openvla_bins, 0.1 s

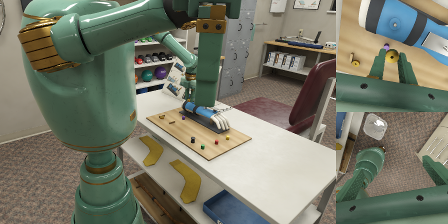R 49 -43 294, -3 91 42, -18 41 -89, 110. L 121 -72 1316, -3 90 43, 73 32 -61, 24. Base. Camera 620, 3 -91 -42

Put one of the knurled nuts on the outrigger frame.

128 128 128 128 128 128 255 141 119 118 129 110 120 31 128 128 128
